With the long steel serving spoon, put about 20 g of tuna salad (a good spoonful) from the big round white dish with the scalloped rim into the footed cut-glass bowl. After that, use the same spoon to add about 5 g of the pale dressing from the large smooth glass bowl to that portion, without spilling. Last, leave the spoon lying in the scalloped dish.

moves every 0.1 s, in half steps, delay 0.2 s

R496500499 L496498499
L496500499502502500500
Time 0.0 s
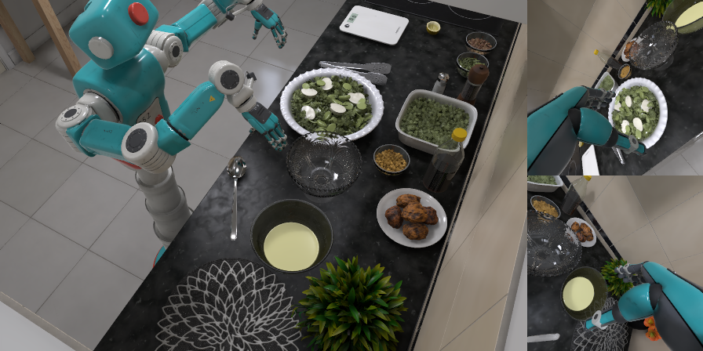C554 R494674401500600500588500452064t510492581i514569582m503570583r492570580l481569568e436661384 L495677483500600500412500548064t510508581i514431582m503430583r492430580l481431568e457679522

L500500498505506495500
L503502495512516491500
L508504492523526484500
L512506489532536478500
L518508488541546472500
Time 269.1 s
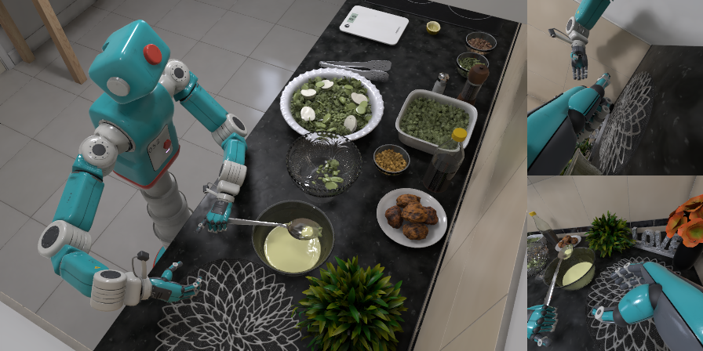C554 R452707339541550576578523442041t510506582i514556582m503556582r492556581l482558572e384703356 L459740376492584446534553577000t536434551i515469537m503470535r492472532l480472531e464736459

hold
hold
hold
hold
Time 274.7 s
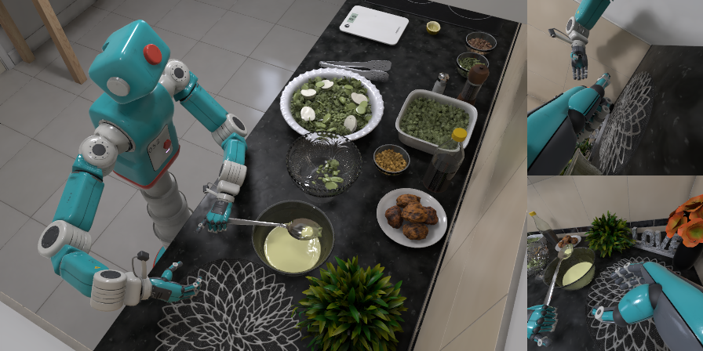C554 R452707339541550576578523442041t510506582i514556582m503556582r492556581l482558572e384703356 L459740376492584446534553577000t536434551i515469537m503470535r492472532l480472531e464736459

hold
hold
hold
hold
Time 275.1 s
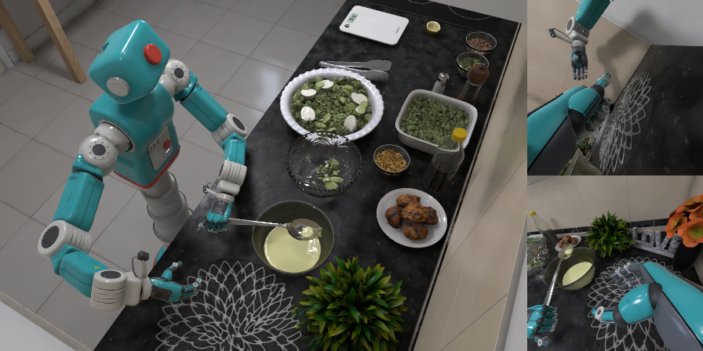C554 R452707339541550576578523442041t510506582i514556582m503556582r492556581l482558572e384703356 L459740376492584446534553577000t536434551i515469537m503470535r492472532l480472531e464736459

hold
hold
hold
hold
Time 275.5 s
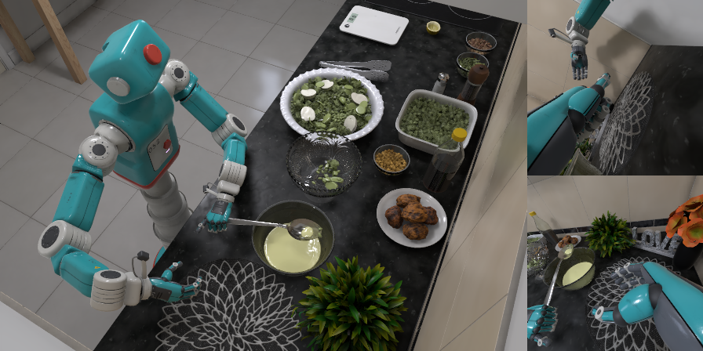C554 R452707339541550576578523442041t510506582i514556582m503556582r492556581l482558572e384703356 L459740376492584446534553577000t536434551i515469537m503470535r492472532l480472531e464736459

hold
hold
hold
hold
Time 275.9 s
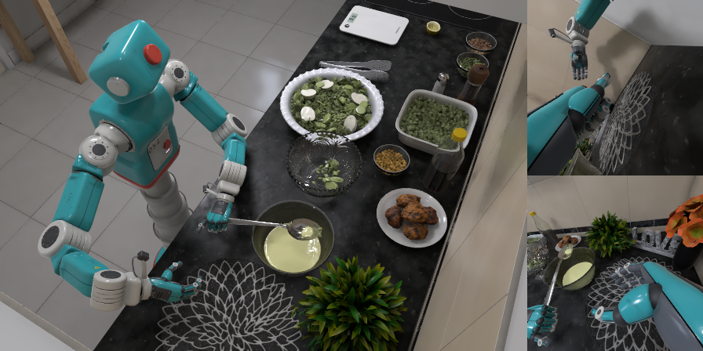C554 R452707339541550576578523442041t510506582i514556582m503556582r492556581l482558572e384703356 L459740376492584446534553577000t536434551i515469537m503470535r492472532l480472531e464736459

hold
hold
hold
hold
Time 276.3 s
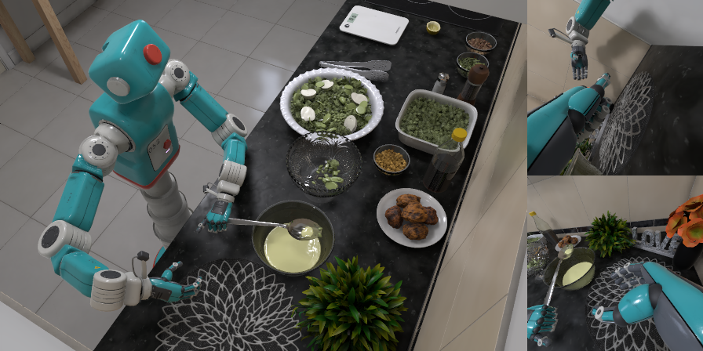C554 R452707339541550576578523442041t510506582i514556582m503556582r492556581l482558572e384703356 L459740376492584446534553577000t536434551i515469537m503470535r492472532l480472531e464736459

hold
hold
hold
hold
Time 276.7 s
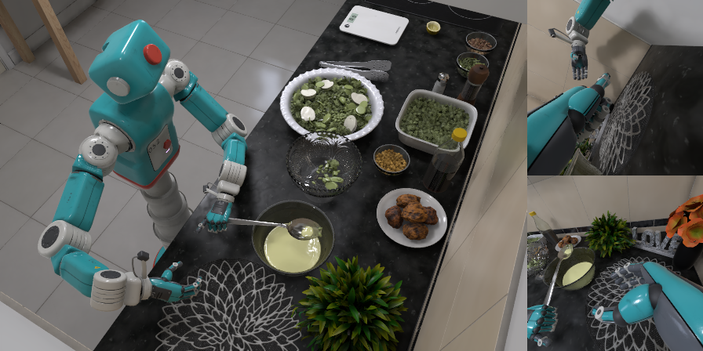C554 R452707339541550576578523442041t510506582i514556582m503556582r492556581l482558572e384703356 L459740376492584446534553577000t536434551i515469537m503470535r492472532l480472531e464736459

hold
hold
hold
hold
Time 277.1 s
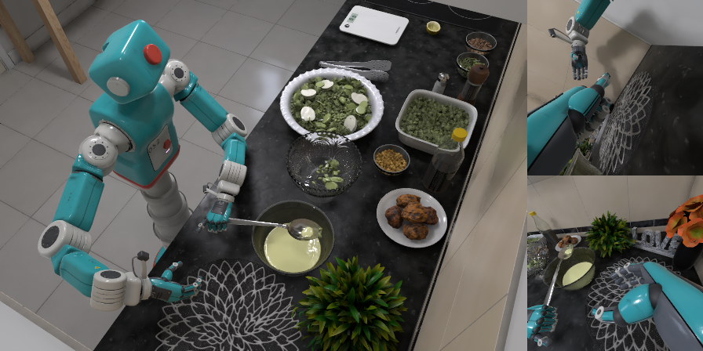C554 R452707339541550576578523442041t510506582i514556582m503556582r492556581l482558572e384703356 L459740376492584446534553577000t536434551i515469537m503470535r492472532l480472531e464736459

hold
hold
hold
hold
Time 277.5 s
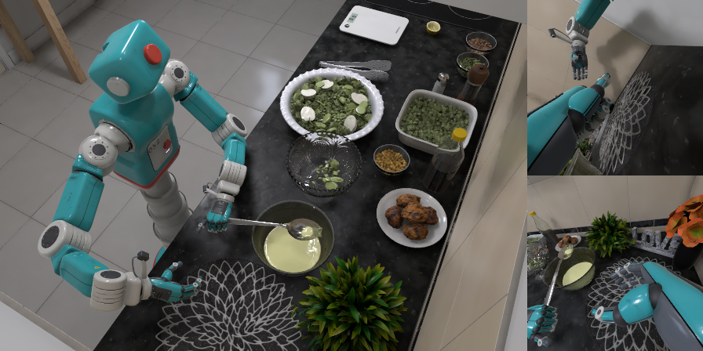C554 R452707339541550576578523442041t510506582i514556582m503556582r492556581l482558572e384703356 L459740376492584446534553577000t536434551i515469537m503470535r492472532l480472531e464736459

hold
hold
hold
hold
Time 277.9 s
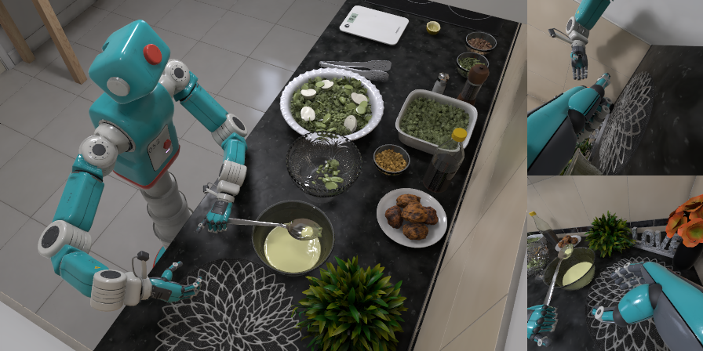C554 R452707339541550576578523442041t510506582i514556582m503556582r492556581l482558572e384703356 L459740376492584446534553577000t536434551i515469537m503470535r492472532l480472531e464736459

hold
hold
hold
hold
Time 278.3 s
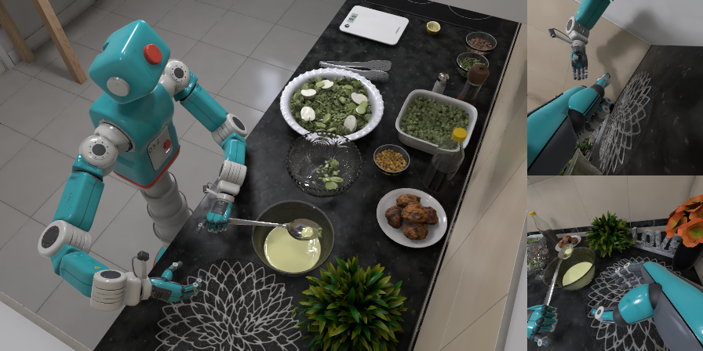C554 R452707339541550576578523442041t510506582i514556582m503556582r492556581l482558572e384703356 L459740376492584446534553577000t536434551i515469537m503470535r492472532l480472531e464736459

hold
hold
hold
hold
